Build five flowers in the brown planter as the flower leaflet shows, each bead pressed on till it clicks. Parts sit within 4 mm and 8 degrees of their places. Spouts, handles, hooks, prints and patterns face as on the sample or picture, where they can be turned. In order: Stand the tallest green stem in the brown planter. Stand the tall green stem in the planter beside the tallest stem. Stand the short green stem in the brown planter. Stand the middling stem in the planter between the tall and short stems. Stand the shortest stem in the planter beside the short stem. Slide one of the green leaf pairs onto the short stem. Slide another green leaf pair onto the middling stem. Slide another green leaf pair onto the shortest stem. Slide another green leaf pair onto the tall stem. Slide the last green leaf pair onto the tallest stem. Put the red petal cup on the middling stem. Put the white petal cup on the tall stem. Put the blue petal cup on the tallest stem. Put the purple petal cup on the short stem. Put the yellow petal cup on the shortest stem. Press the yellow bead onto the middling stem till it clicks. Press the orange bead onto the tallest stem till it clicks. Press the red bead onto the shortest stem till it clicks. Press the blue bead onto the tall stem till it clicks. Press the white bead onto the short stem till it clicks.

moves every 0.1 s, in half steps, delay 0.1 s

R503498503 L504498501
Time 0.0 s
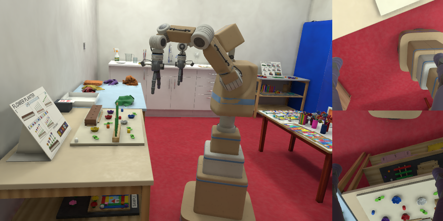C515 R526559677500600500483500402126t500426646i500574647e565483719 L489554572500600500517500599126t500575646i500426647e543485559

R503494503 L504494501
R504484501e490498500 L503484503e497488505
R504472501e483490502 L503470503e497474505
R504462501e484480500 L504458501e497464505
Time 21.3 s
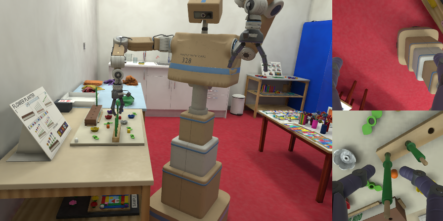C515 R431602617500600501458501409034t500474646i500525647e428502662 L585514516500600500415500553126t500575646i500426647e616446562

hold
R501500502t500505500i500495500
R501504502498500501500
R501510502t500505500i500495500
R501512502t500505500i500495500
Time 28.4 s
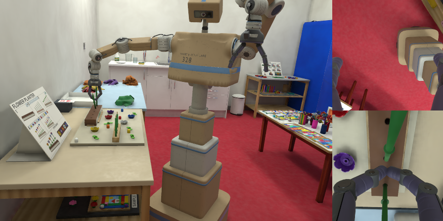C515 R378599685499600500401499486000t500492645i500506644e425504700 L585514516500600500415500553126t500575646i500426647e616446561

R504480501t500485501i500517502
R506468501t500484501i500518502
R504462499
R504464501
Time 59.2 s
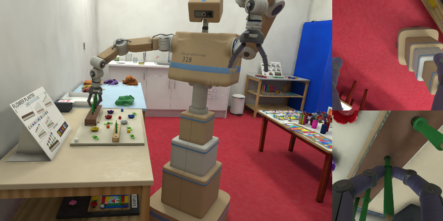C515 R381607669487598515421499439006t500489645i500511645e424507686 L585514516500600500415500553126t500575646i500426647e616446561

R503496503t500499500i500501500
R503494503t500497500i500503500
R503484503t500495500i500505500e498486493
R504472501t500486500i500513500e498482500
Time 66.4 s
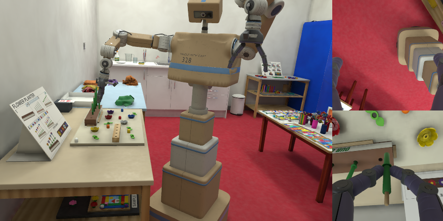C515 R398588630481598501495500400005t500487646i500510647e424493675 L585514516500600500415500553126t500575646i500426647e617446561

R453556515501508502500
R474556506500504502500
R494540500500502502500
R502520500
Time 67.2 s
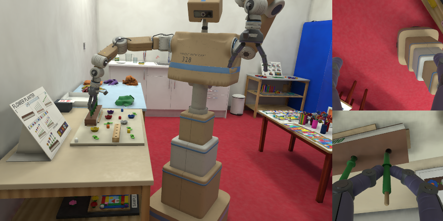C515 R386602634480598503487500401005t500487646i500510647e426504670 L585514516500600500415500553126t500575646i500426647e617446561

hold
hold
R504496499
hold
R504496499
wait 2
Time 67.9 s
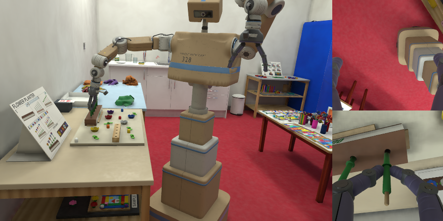C515 R386602633480598503487500401005t500487646i500510647e426504670 L585514516500600500415500553126t500575646i500426647e617446561

R504498501
R504500501498500500500
R504504501
R504508501
R504510501
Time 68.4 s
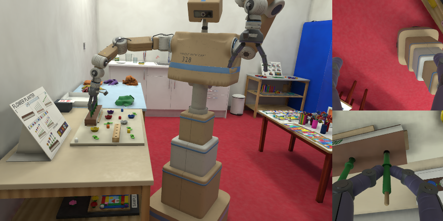C515 R386603633481598502487500401005t500487646i500510647e426504670 L585514516500600500415500553126t500575646i500426647e617446561

R503514503
R501520502
R501528502
R503534503
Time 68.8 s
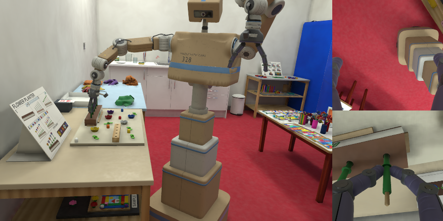C515 R386607633481598502487499401005t500488646i500509647e426507668 L585514516500600500415500553126t500575646i500426647e617446561

R503534505
R503528505
R503520505
R503512505
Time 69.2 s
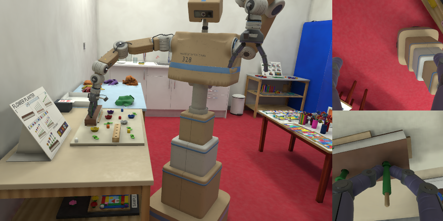C515 R386613633480598502487499401005t500487646i500509646e428511666 L585514516500600500415500553126t500575646i500426647e617446561

R503512505i500494498
hold
hold
R503504505t500503499i500497499
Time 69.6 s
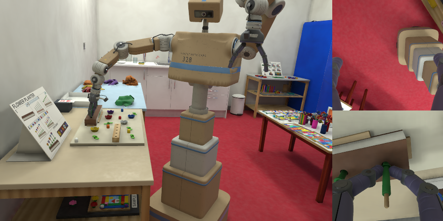C515 R386613633480598502487499401005t500487646i500509646e428511666 L585514516500600500415500553126t500575646i500426647e616446561

R505496505t500499500i500499500
R503496503500500500500t500497500i500502500
R503494503t500495500i500503500
R505484503t500490500i500512500
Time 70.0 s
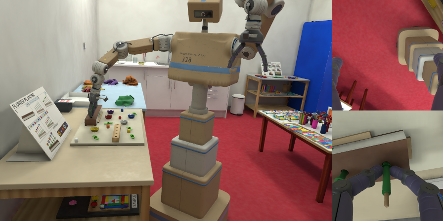C515 R386613633480598502487500401009t500485646i500510646e427511667 L585514516500600500415500553126t500575646i500426647e617446561

R508470500500498500500t500484500i500520500
R514448493500490500500t500488500i500516500
R523430489500482498500t500494500
R541436477501470496500e494456509
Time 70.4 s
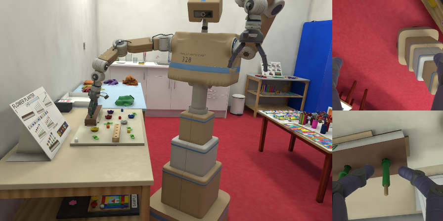C515 R388605632480598501492499400041t500470646i500527646e425504671 L585514516500600500415500553126t500575646i500426647e617446561

R560454465501456496500e498460500
R575482455501442494500e502478484
R582508450502436492500e507498473
R586520445504432493500
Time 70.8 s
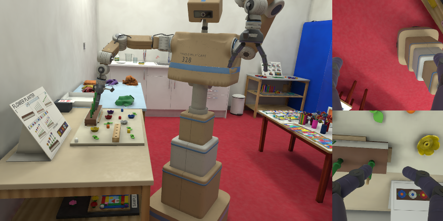C515 R401598623485599495529500404043t500470646i500529646e425498670 L585514516500600500415500553126t500575646i500426647e617446561

R586524445503432495500
R588524446503432495500
R588524446503432495500
R588524446505432495500
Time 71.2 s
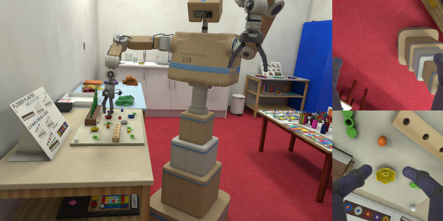C515 R418603613491599492568501426043t500470646i500529646e428500662 L585514516500600500415500553126t500575646i500426647e617446561

R586524445505432495500
R586526445507430496500
R586524445507432498500
R588524446506432500500
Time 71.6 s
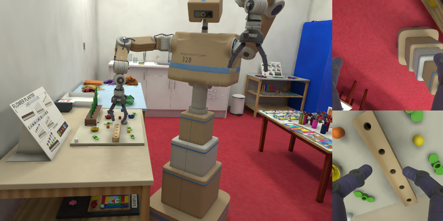C515 R437609600498600495595500470043t500470646i500529646e436504647 L585514516500600500415500553126t500575646i500426647e617446561

R581524448504436501500
R571524456504446501500e565534444
R553522468504460501500e558536457
R531518485502476500500
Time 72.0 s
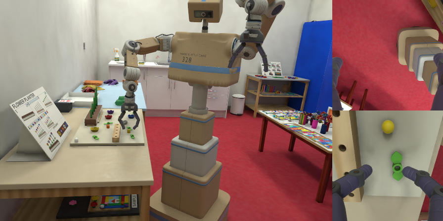C515 R454615589500600499598500517043t500470646i500529646e449509632 L585514515500600500415500553126t500575646i500426647e617446561

R511512497500490500500
R502504500
hold
hold
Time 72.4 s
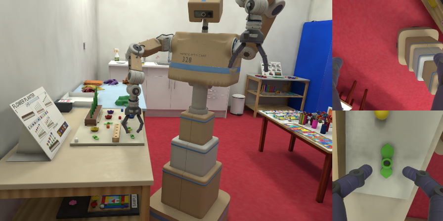C515 R458619586500600500596500528043t500470646i500529646e455513629 L585514516500600500415500553126t500575646i500426647e617446561

hold
hold
R499498504
R497498505
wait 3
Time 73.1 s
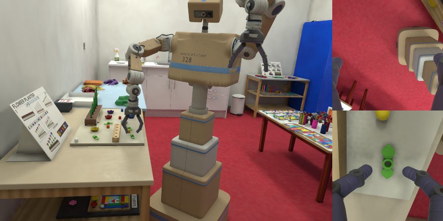C515 R458619586500600500596500528043t500470646i500529646e454513629 L585514516500600500415500553126t500575646i500426647e617446561

R501502504t500505500i500496501
R501510504
R501518504t500505500i500496500
R501522504t500505500i500494500
R501518502t500505500i500494500
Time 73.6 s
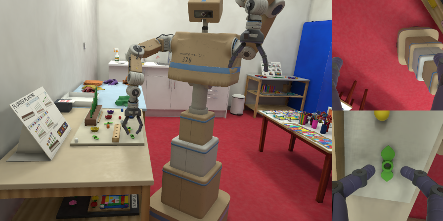C515 R458621587500600500596500528035t500475646i500526647e455515629 L585514515500600500415500553126t500575646i500426647e617446561

R501510504t500505500
R499502504t500505500i500495500
Rt500505500i500494500
Rt500505500i500494500
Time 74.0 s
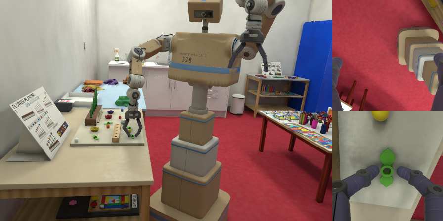C515 R458624587500600500596500528021t500482646i500519647e457517628 L585514515500600500415500553126t500575646i500426647e617446561

Rt500505500i500494500
Rt500502499i500497499
Rt500505498i500493497
Rt500506497i500491496
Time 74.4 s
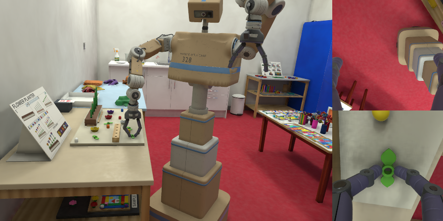C515 R458624587500600500596500528016t500484647i500516648e457517628 L585514515500600500415500553126t500575646i500426647e617446561

Rt500507498i500490497
Ri500491497
R499490506
R491478510t500506498
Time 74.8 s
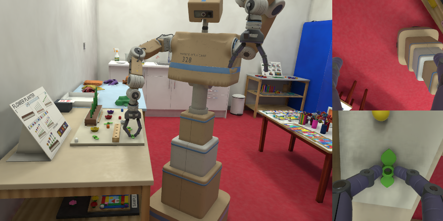C515 R458624587500600500596500528014t500485646i500516647e457517628 L585514515500600500415500553126t500575646i500426647e617446561

R476462523
R462450538500502498500
R443446554500504498500
R428450567
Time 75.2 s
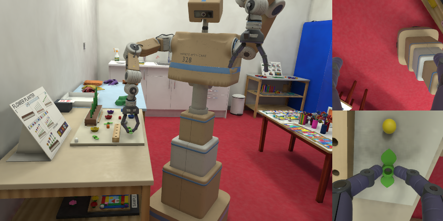C515 R453617591500600500596500528014t500485646i500516647e449511633 L585514515500600500415500553126t500575646i500426647e617446561

R418454572500504500500
R418460574500506500500
R418462574502506499500e455482573
R418462574502504499500e461490573
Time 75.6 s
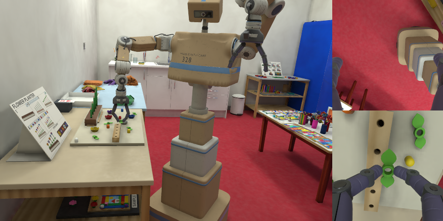C515 R436607605500600499597500524014t500485646i500516647e434502648 L585514516500600500415500553126t500575646i500426647e617446561

R420464575500504500500e468482570
R418462574500504502500
R420462573502504500500
R418462572502506500500e487490552
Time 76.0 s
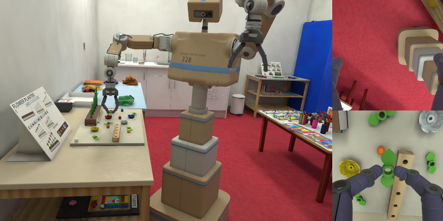C515 R417600621500600499598500521014t500485646i500516647e426498666 L585514516500600500415500553126t500575646i500426647e617446561

R418462572502506500500e490498547
R418462574500504500500e495502544
R422466573500504500500
R424470572501504502500
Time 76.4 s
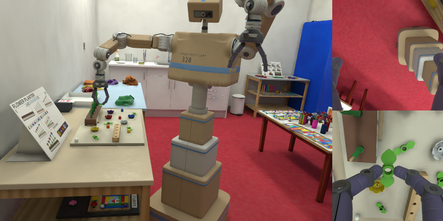C515 R396591639501600499599499517014t500485646i500516647e424496680 L585514516500600500415500553126t500575646i500426647e617446561

R438478557501504502500
R453488542
R473498524501502502500
R491502510
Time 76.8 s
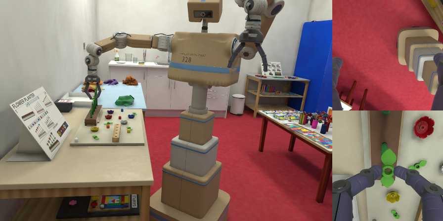C515 R383588651501600500599499514014t500485646i500516647e424496681 L585514516500600500415500553126t500575646i500426647e617446561

hold
R503498503
hold
hold
hold
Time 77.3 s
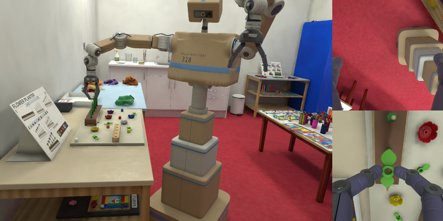C515 R383589651500600500599500514014t500485646i500516647e424496681 L585514516500600500415500553126t500575646i500426647e617446561

hold
R506496500
R507496498
R507496498
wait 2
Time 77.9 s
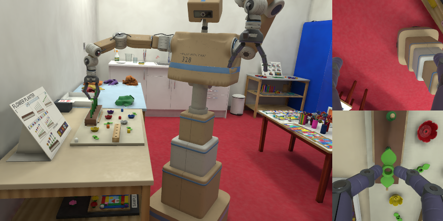C515 R383589651500600500599500514014t500485646i500516647e424496681 L585514516500600500415500553126t500575646i500426647e617446561

R503498503
R503502505
R503512505
R503522503
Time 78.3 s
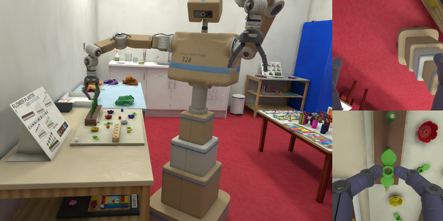C515 R383591651500600500599500514014t500485646i500516647e424497681 L585514516500600500415500553126t500575646i500426647e617446561

R504536501
R504548501
R504558501
R503560503
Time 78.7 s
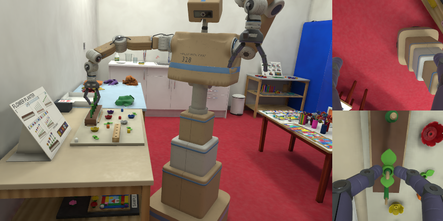C515 R383599651500600500599500514014t500485646i500516647e424502678 L585514516500600500415500553126t500575646i500426647e617446561

R504544501
R504520501
R504506501
hold
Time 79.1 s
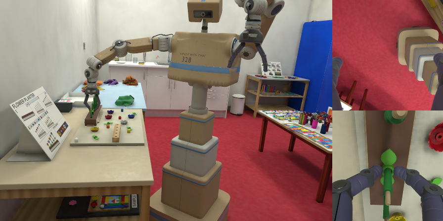C515 R383608652500600500599500514014t500485646i500516647e425509675 L585514516500600500415500553126t500575646i500426647e617446561

hold
R503496503500498500500
hold
hold
